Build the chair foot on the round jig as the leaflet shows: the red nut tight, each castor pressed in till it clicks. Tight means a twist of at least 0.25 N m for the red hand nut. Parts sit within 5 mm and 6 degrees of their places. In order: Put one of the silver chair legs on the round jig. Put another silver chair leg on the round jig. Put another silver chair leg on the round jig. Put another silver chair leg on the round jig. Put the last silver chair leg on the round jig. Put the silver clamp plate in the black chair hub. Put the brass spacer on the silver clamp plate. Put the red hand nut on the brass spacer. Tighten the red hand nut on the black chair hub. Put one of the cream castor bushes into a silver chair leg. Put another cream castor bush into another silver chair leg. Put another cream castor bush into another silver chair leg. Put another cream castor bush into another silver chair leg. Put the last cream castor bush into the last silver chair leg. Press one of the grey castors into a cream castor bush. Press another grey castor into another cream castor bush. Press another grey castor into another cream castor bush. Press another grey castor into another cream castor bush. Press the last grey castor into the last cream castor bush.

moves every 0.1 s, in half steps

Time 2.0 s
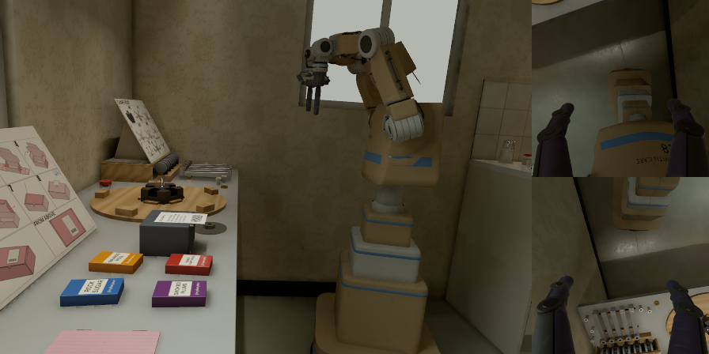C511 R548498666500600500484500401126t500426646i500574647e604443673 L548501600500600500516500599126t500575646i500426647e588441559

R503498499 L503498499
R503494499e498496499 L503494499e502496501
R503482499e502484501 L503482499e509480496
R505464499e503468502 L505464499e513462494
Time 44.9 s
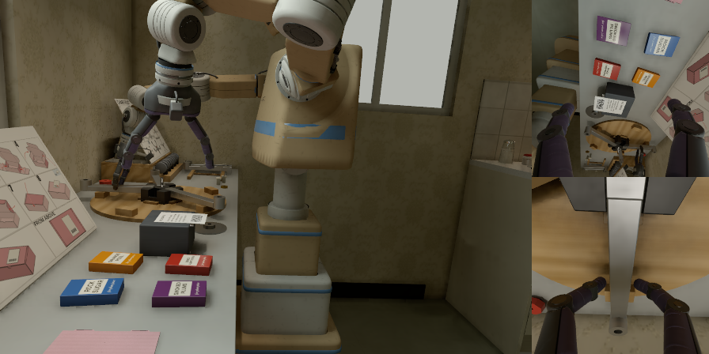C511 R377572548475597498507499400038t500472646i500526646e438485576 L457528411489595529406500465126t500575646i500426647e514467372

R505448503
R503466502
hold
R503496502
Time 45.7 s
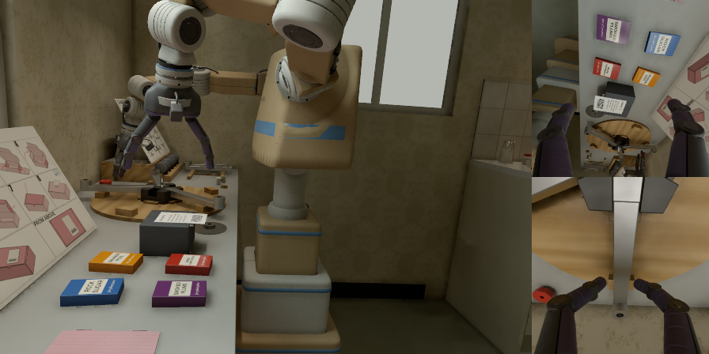C511 R377565549476597498507500400038t500472646i500526646e438481579 L457529413489595530406500465126t500575646i500426647e514467374

B500461500
B500454500
B500453500
B500462500
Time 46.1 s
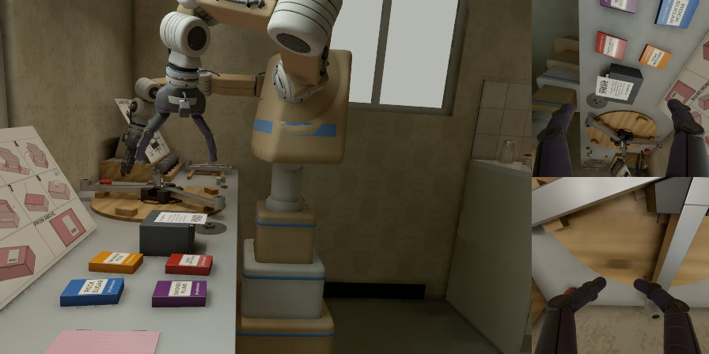C511 R376566570476597497507499400038t500472646i500526646e437481598 L455528433489595529406500466126t500575646i500426647e513467392

B500478499
hold
hold
hold
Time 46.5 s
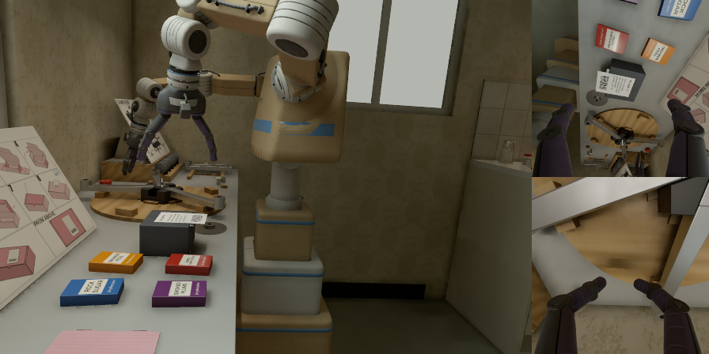C511 R376565572476597498507500400038t500472646i500526646e436481602 L455528435489595529406500465126t500575646i500426647e512467397

hold
hold
hold
hold
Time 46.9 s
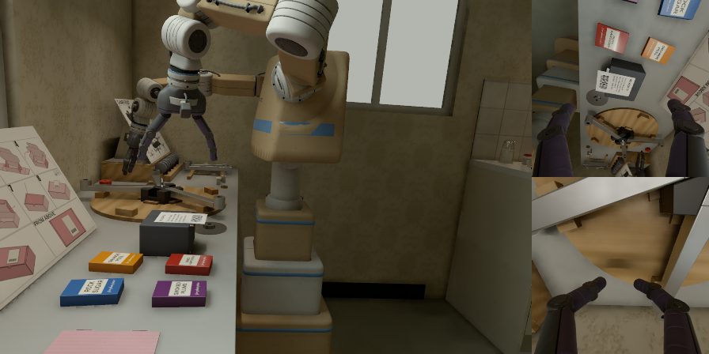C511 R376565573476597498507499400038t500472646i500526646e436481603 L455528436489595529406500466126t500575646i500426647e512467397

R506494506t500499500i500502501
R514482531
R527470562499500497500i500501500
R543470594500500493500
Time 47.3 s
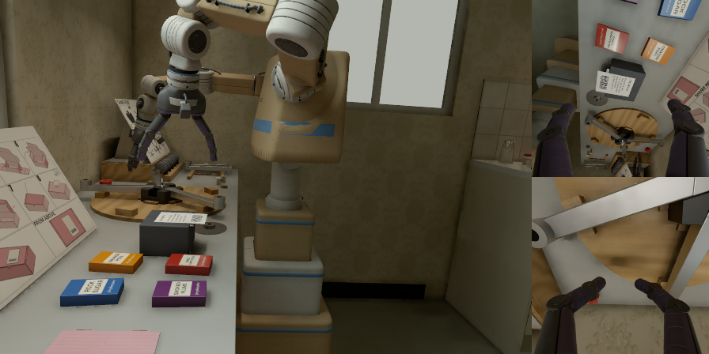C511 R379562580476597498507499400040t500471646i500528647e436478612 L455528436489595529406500466126t500575646i500426647e512467397

R549478611500500493500
R554484623501500491500
R556488627501500491500
R556490627501500491500
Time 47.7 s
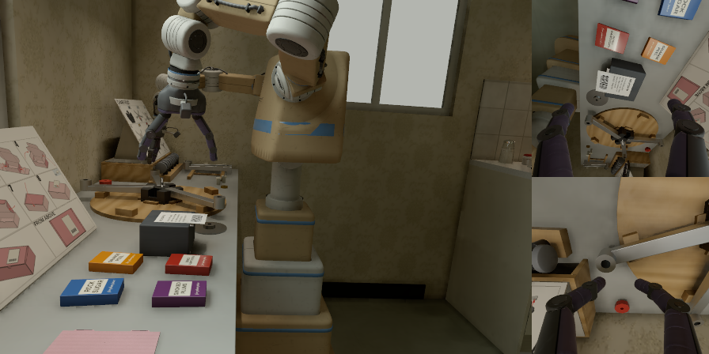C511 R390559606481598498507499400040t500471646i500528646e442475636 L455528436489595529406500466126t500575646i500426647e512467397

R556492627501500491500e550488593
R554494623501500491500
R556498624502500492500
R556500624502500492500e557492565
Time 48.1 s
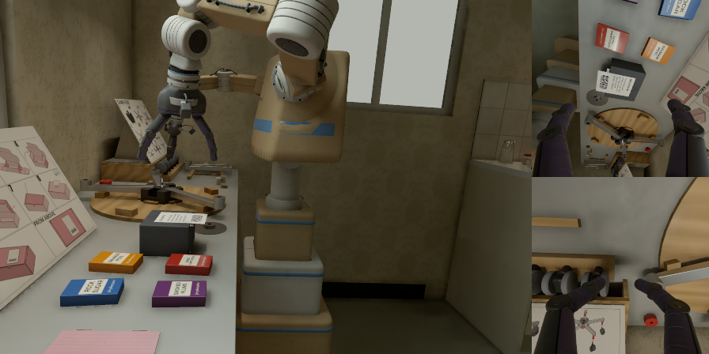C511 R401558631486599499507500400040t500471646i500528646e454474656 L455528436489595529406500466126t500575646i500426647e512467397

R554500623501500491500e556488555
R554500623500500493500
R556502624502500492500
R554506623502500492500
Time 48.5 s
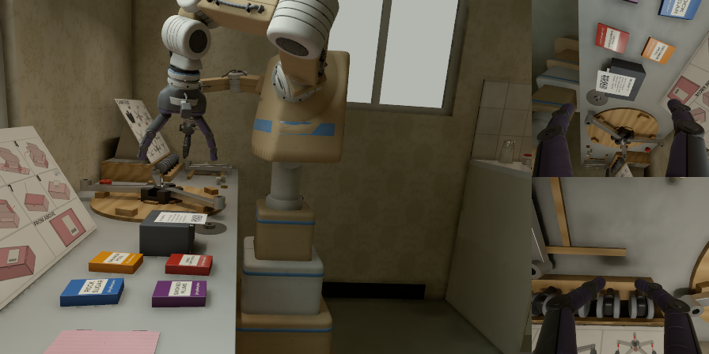C511 R413559658492600499507499400040t500471646i500528646e467473667 L455528436489595529406500466126t500575646i500426647e512467397

R554508623502500492500
R554510619501500494500
R555512621502500492500
R552518618
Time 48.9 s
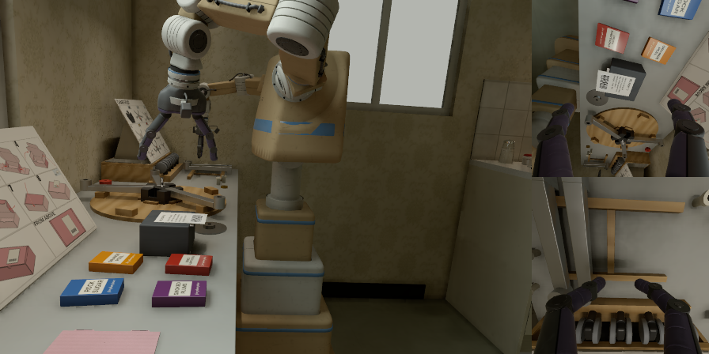C511 R424562683497600498507498400040t500471646i500528646e475476673 L455528436489595529406500466126t500575646i500426647e512467397

R545524607503500495500
R537530584503500495500
R525530556
R512520528504500498500
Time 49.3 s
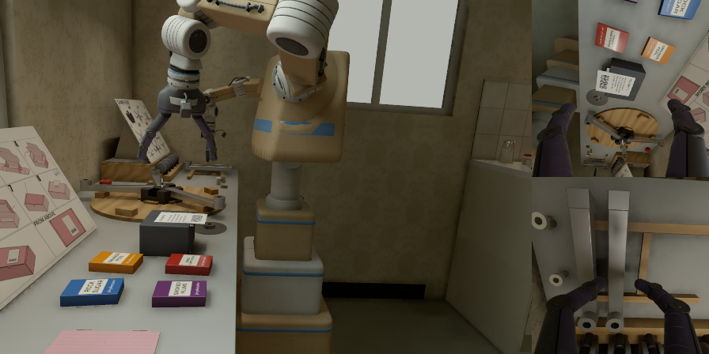C511 R431569699500600499507499400040t500471646i500528646e473480672 L455528436489595529406500466126t500575646i500426647e512467397

hold
hold
hold
hold
hold
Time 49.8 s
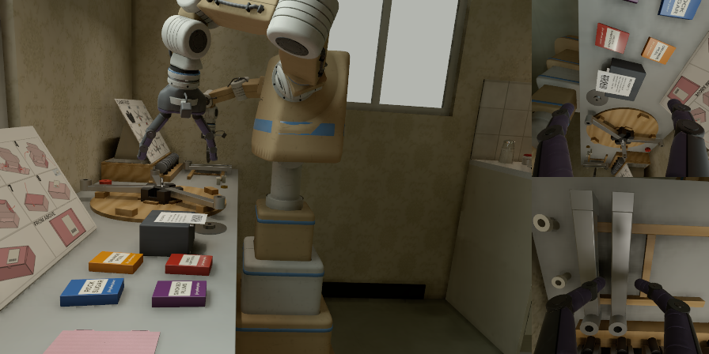C511 R431569700501600500507500400040t500471646i500528646e472480671 L455528436489595529406500466126t500575646i500426647e512467397

R501496494
hold
hold
hold
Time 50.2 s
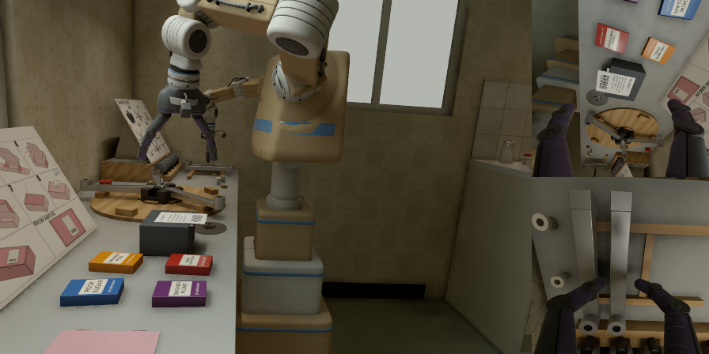C511 R430569699501600500507500400040t500471646i500528646e472480671 L455528436489595529406500466126t500575646i500426647e512467397

R503520499
R503542499499500502500
R503546499
R503536499
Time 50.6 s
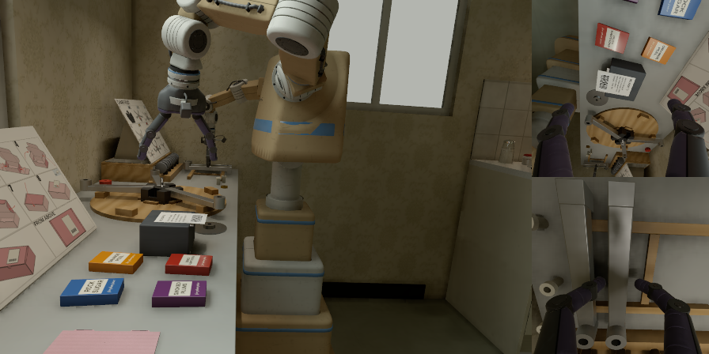C511 R430576699500600499507499400040t500471646i500528646e471484671 L455528436489595529406500466126t500575646i500426647e512467397

R503520499
hold
R501498498
Rt500506500i500495500
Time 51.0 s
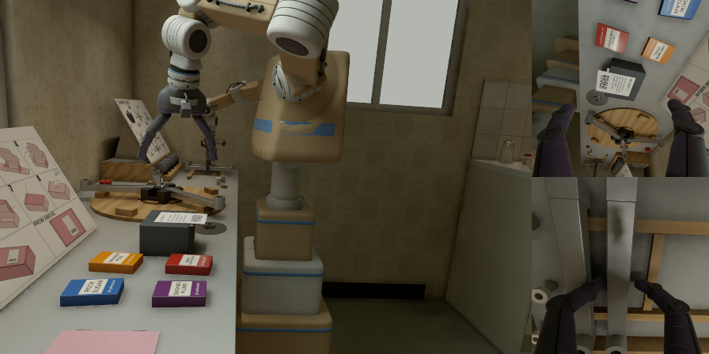C511 R431579699500600499507499400040t500471646i500527646e471485670 L455528436489595529406500466126t500575646i500426647e512467397

Rt500513500i500488500
Rt500509500i500492500
Rt500507497i500490497
Rt500517491i500472486
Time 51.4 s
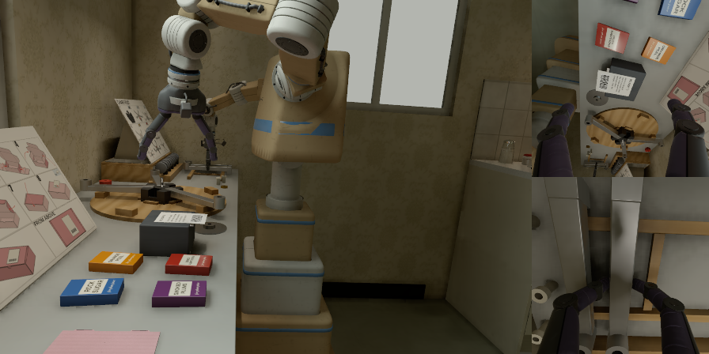C511 R430579699500600499507499400026t500479646i500521646e471485670 L455528436489595529406500466126t500575646i500426647e512467397

Rt500529484i500458474
Rt500530483i500458473
Rt500533482i500456472
Rt500532483
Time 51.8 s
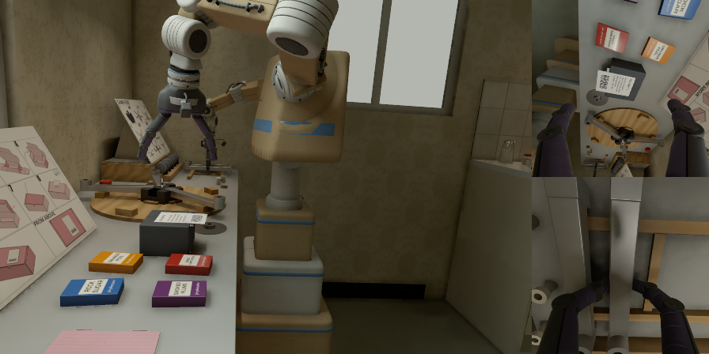C511 R430580699500600499507499400023t500481645i500520645e471486670 L455528436489595529406500466126t500575646i500426647e512467397

Ri500455472
hold
hold
hold
R504492498
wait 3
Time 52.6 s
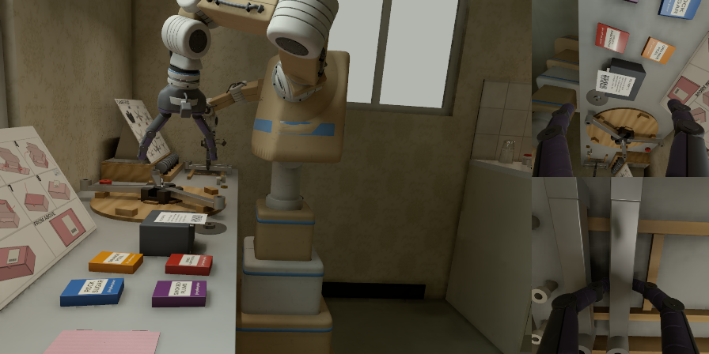C511 R431579699500600499507499400023t500481645i500520645e471485670 L455528436489595529406500466126t500575646i500426647e512467397

R503460499500498500500
R502428492500492500500
R505418459500464500500
R509426424500432500500
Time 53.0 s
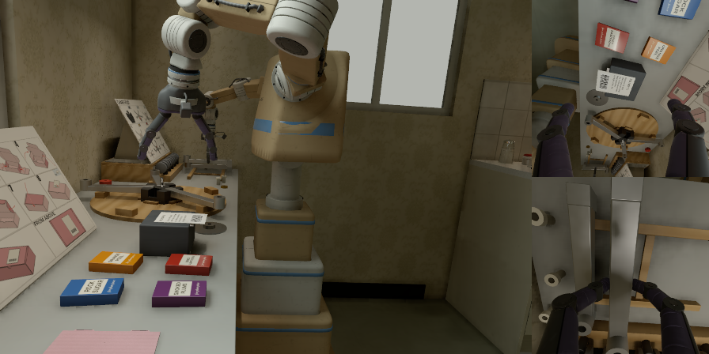C511 R431569696500600500518500402023t500481645i500520645e476479673 L455528436489595529406500466126t500575646i500426647e512467397

R511442405500414500500
R511458396501408498500
R512472391499408497500
R510478390499408497500
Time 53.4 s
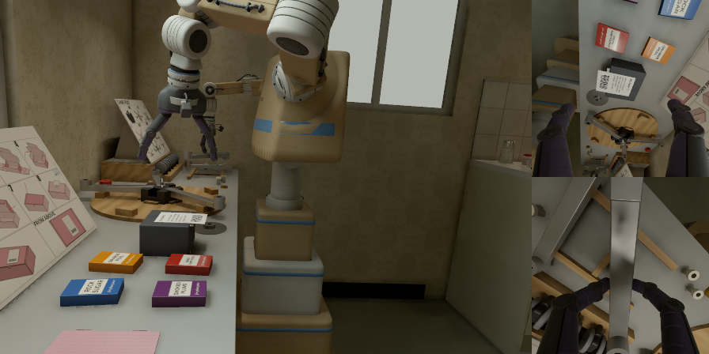C511 R433560676500600501573501432023t500481645i500520645e483476676 L455528436489595529406500466126t500575646i500426647e512467397

R512482391498408499500
R513484392498410499500
R513486390498408499500e470482485
R511488393499410497500e457470478
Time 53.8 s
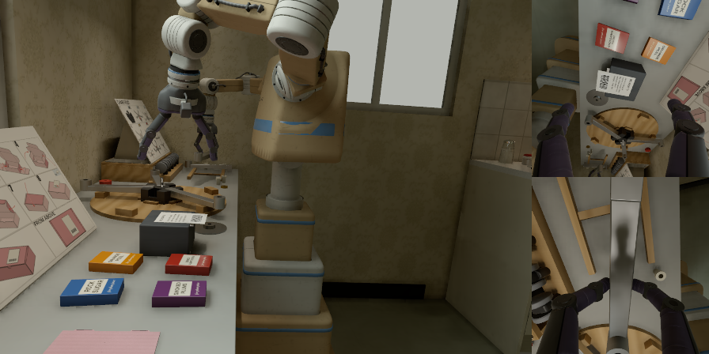C511 R435557653500600502600500491023t500481645i500520645e480474675 L455528436489595529406500466126t500575646i500426647e512467397

R511490393498410499500e451466469
R513492392498410499500
R513492392498410499500
R514494391499408497500
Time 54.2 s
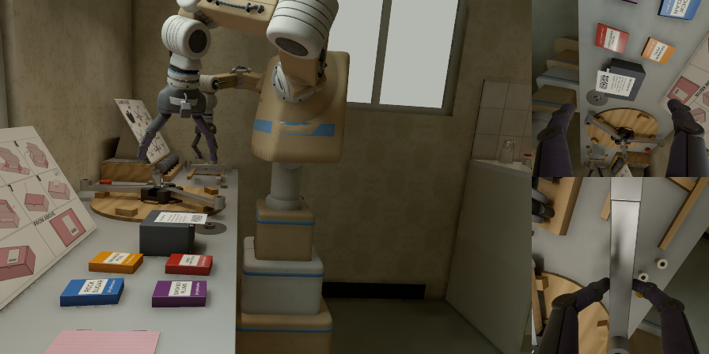C511 R436556631499600502585500553023t500481645i500520645e469468668 L455528436489595529406500466126t500575646i500426647e512467397

R513496390498408499500
R513498392498408499500
R512500391498408499500e430480416
R512502391500408500500
